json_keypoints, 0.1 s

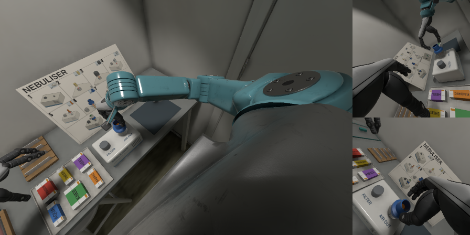R 464 -104 173, 1 1 -100, 97 23 1, 48, tips 15 15 124, 24 78 125, 6 79 125. L 457 161 197, 22 -26 -94, -61 71 -34, 96, tips 15 12 123, 21 -106 124, 4 -106 125. Base. Camera 102 -53 597, 39 -42 -82, -73 -68 0
{"right": {"points": [462.9, -105.0, 292.5, 430.8, -112.0, 172.2, 496.9, -96.6, 172.8], "thumb": [15.4, 15.3, 124.0], "index": [23.5, 77.8, 125.3], "middle": [5.7, 78.5, 125.2]}, "left": {"points": [430.2, 192.4, 309.5, 421.3, 202.3, 176.9, 492.4, 119.8, 216.7], "thumb": [15.2, 12.0, 123.1], "index": [21.2, -105.6, 124.2], "middle": [4.1, -106.2, 125.3]}, "base": [0.0, 0.0, 0.000]}

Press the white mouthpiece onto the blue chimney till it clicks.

{"right": {"points": [470.2, -131.2, 314.9, 435.2, -138.9, 194.7, 506.5, -122.4, 195.2], "thumb": [15.4, 12.0, 124.2], "index": [23.5, 81.3, 125.3], "middle": [6.6, 80.4, 125.0]}, "left": {"points": [430.3, 192.2, 309.6, 421.5, 202.2, 177.0, 492.5, 119.6, 216.8]}, "base": [0.1, 0.0, 0.000]}
